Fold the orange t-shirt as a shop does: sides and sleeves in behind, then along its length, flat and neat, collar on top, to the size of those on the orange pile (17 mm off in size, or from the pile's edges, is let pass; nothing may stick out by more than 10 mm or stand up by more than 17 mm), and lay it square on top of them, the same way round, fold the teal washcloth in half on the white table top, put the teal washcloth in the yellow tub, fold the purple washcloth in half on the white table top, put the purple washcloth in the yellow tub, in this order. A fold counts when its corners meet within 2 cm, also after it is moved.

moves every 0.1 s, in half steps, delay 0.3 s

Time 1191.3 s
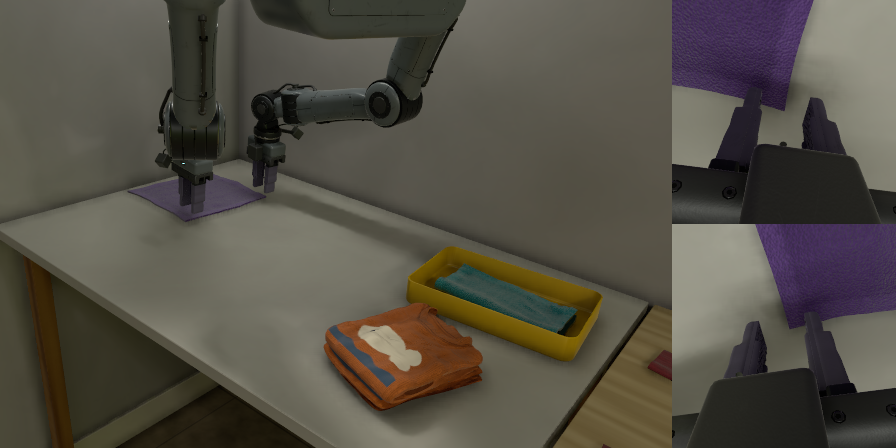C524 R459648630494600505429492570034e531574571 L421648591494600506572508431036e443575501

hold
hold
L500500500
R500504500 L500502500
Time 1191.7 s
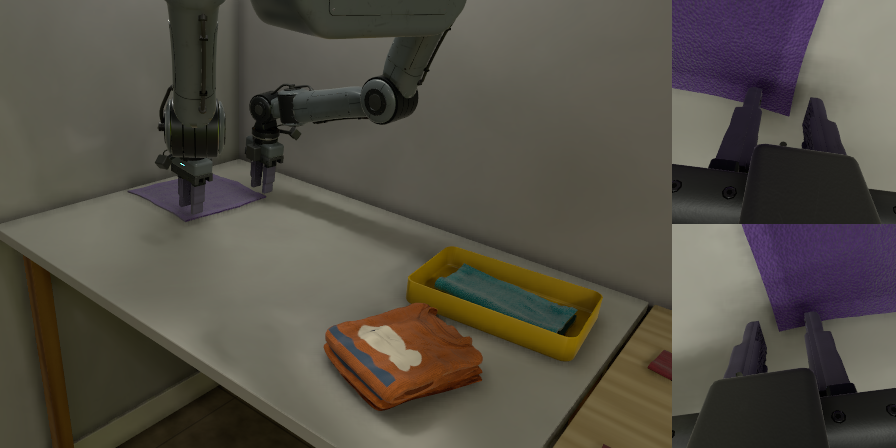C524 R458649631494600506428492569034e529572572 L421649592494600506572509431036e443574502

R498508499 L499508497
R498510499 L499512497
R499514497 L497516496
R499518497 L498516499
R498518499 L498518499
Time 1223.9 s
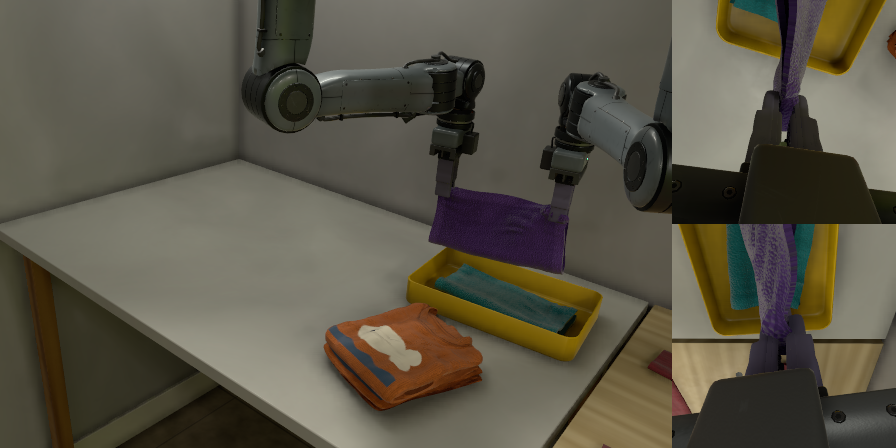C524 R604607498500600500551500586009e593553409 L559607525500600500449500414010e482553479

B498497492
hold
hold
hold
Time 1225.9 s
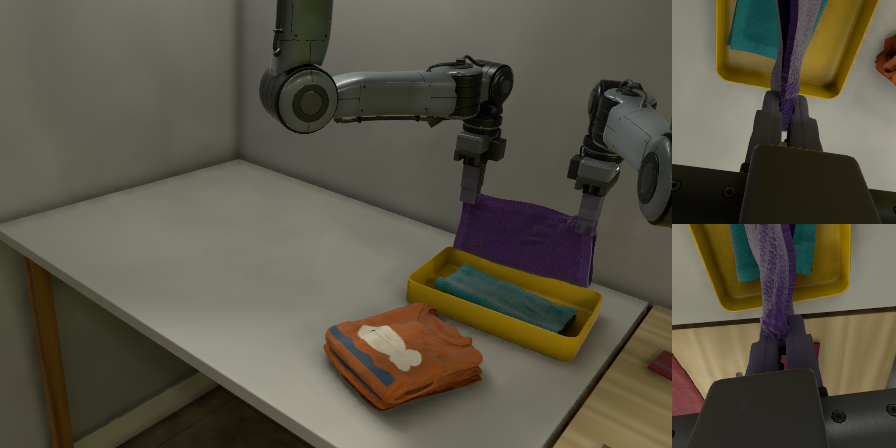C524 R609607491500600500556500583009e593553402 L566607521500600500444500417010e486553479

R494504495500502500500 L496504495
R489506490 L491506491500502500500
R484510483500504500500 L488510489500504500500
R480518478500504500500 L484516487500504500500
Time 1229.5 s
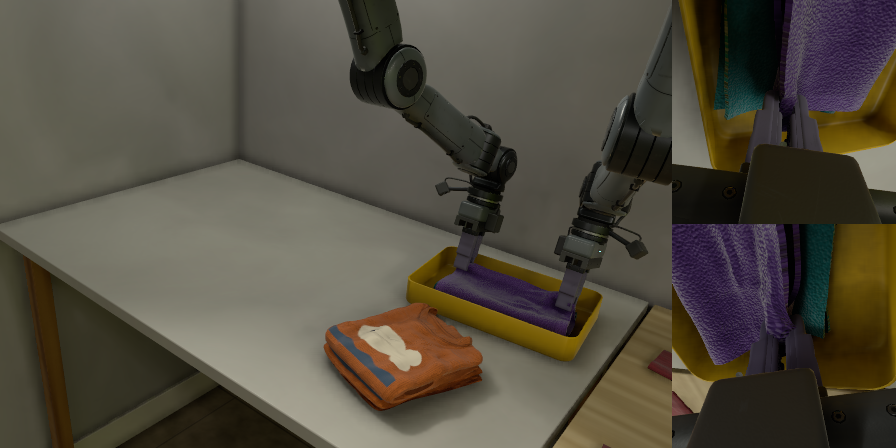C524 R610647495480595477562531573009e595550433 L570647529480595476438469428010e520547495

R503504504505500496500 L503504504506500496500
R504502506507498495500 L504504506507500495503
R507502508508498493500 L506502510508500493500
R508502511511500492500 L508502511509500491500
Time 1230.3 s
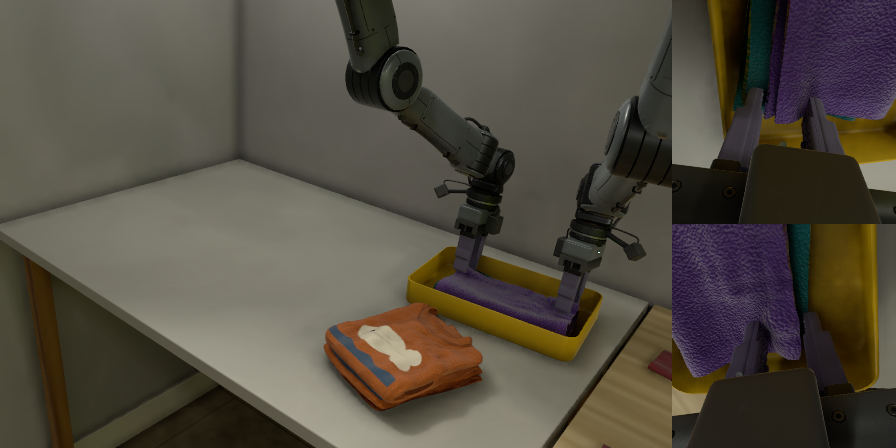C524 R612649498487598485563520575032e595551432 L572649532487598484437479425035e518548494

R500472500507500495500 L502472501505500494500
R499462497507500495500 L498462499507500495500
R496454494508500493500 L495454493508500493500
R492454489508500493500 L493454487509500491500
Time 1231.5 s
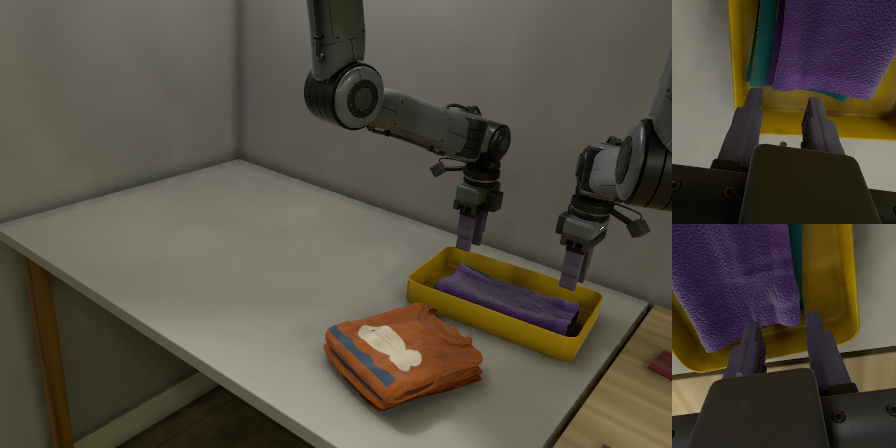C524 R612636498497600498564504576035e592553415 L572636532498600497435496424035e503553484

hold
R496492494500500500504 L494492495500500500505
R491482487501500498512 L490482488501500498512
R486472479 L486474479
R481466475501500498519 L482466473503500499520
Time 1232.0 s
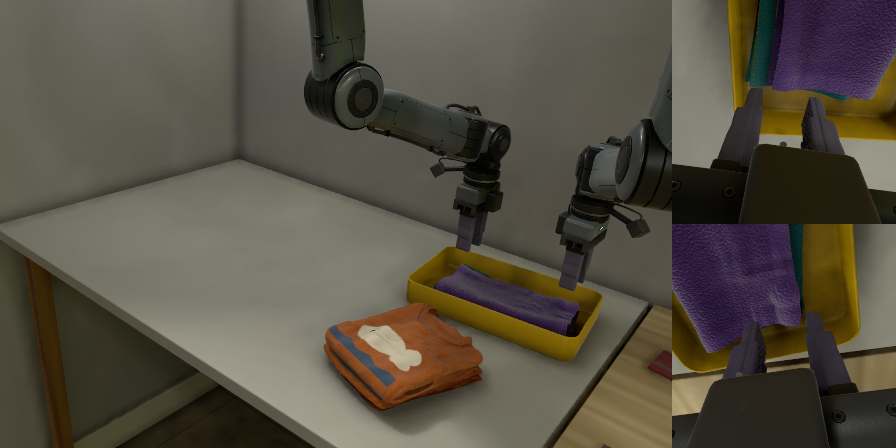C524 R612635498497600498564503576035e592553415 L571635532498600497435496424035e502553483

R482462473 L482460473
R481462472501500498520 L481462472501500498509
R481462475503500499500 L482462473
R482462473503500499504 L481462475500500500504
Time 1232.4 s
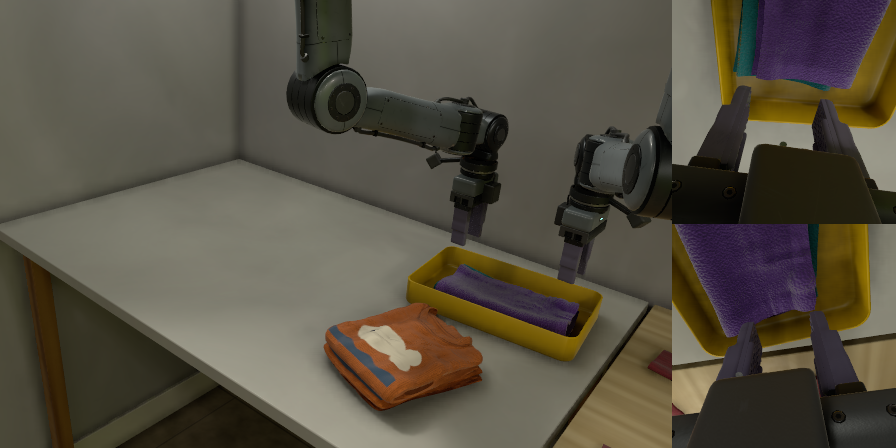C524 R608629493499600498564502577049e592553409 L568629527499600499435498424055e496553480

R486470479 L486470479502500501500
R489480486 L489480486
R494488495 L495488493
R499496497
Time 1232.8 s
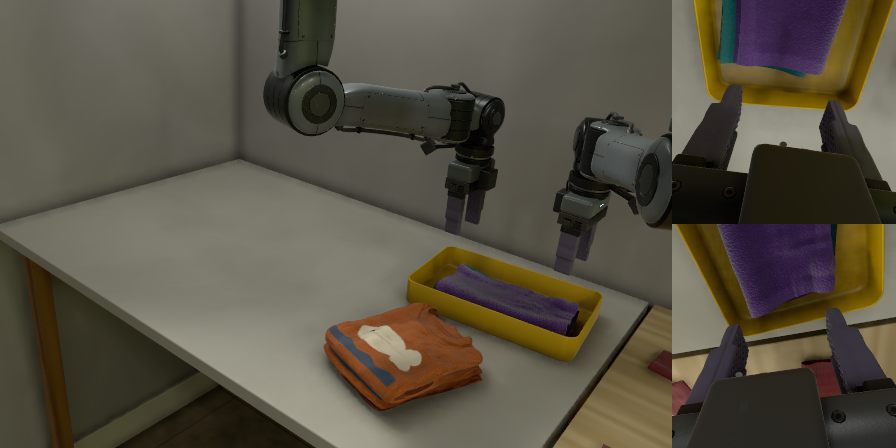C524 R604620487500600500564500577066e591553399 L564620521500600499435499424066e488553476

hold
hold
hold
hold
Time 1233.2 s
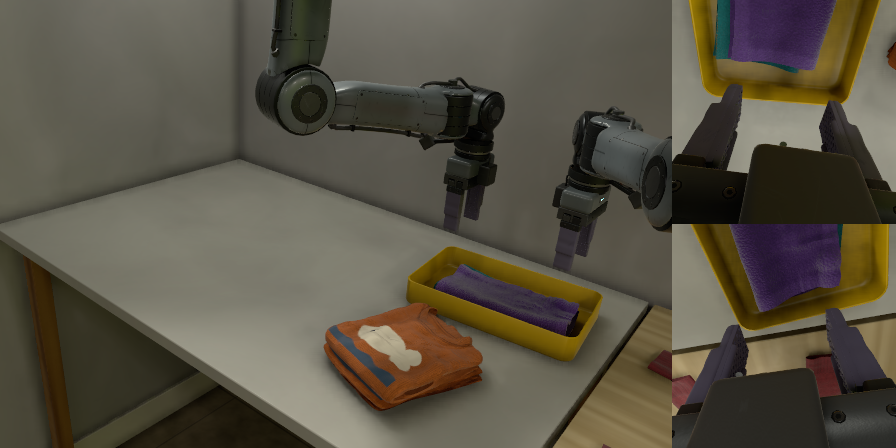C524 R603618486500600500564500577066e591552397 L563618520499600500435500424066e485553476

hold
R501500503
hold
hold
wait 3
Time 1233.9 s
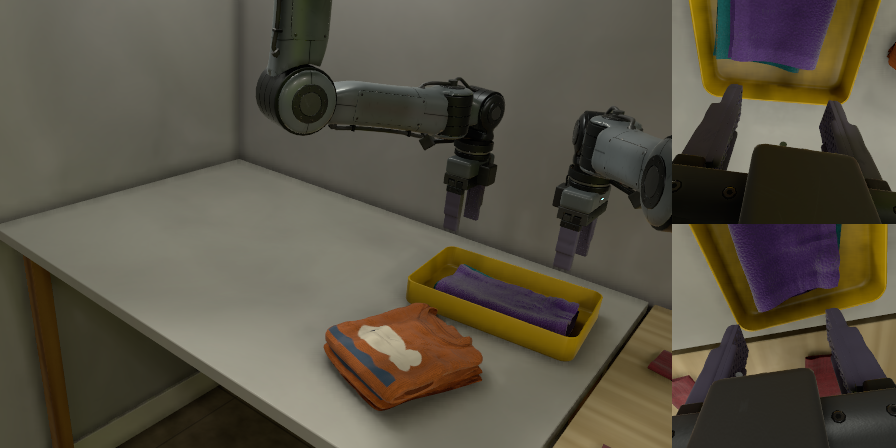C524 R604618486500600500564500577066e591552397 L563618520499600500435500424066e485553476

hold
hold
hold
hold
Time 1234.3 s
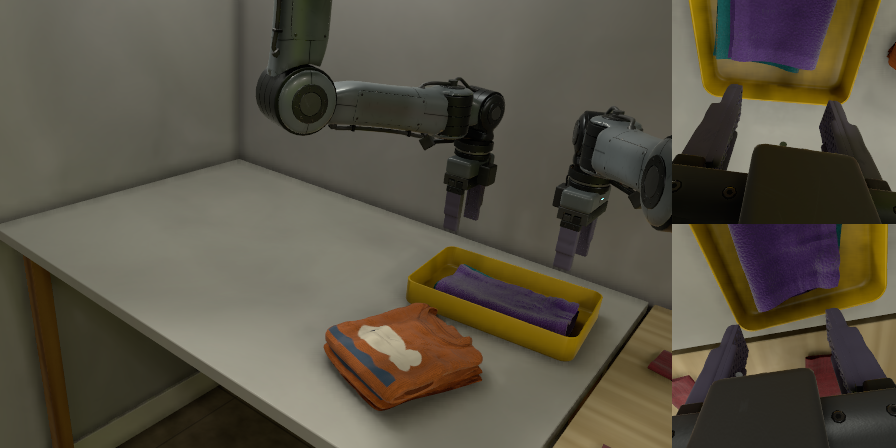C524 R604618486500600500564500577066e591552397 L563618520499600500435500424066e485553476

hold
hold
hold
hold
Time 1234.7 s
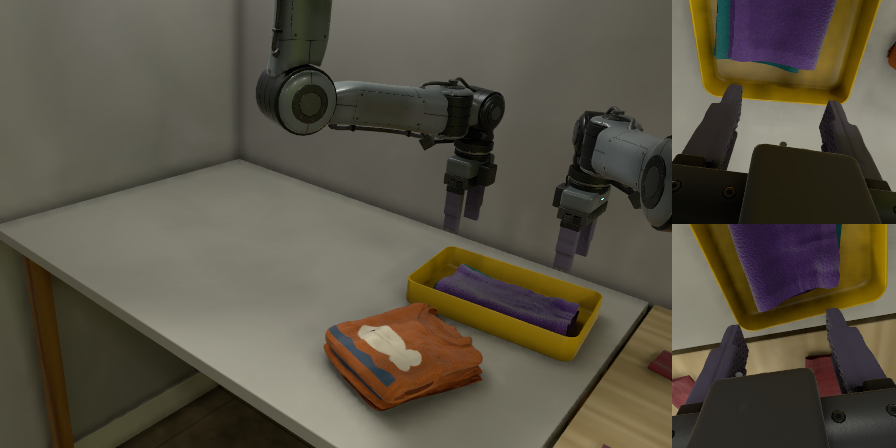C524 R604618486500600500564500577066e591552397 L563618520499600500435500424066e485553476

done
